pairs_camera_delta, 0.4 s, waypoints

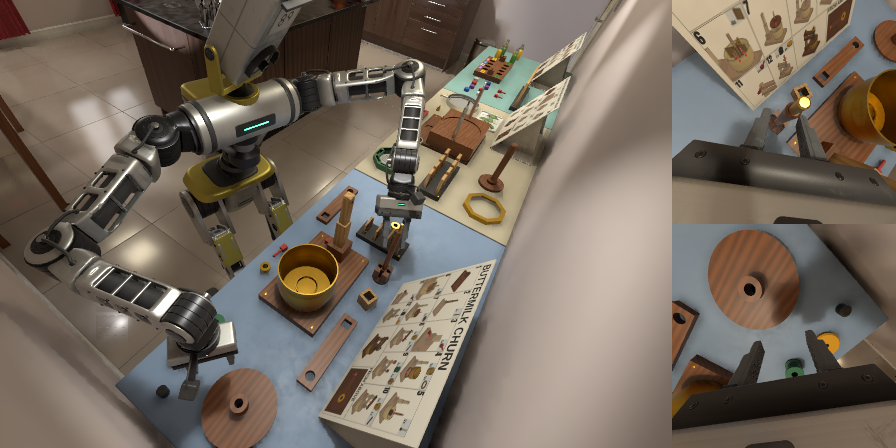R -249 281 652, -12 66 74, -95 16 -29, 58. L 150 50 843, -10 97 23, -99 -8 -9, 36. Base. Camera 1581, 12 -66 -74

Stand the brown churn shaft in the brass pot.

R: position x=+0 y=+1 z=-1 rotation rx=+0.2 ry=-0.1 rz=-0.2 | L: position x=-1 y=+13 z=+2 rotation rx=+0.4 ry=+0.4 rz=+0.3 grip=-36 | base forward=+0 left=+0 turn_left=+0.0
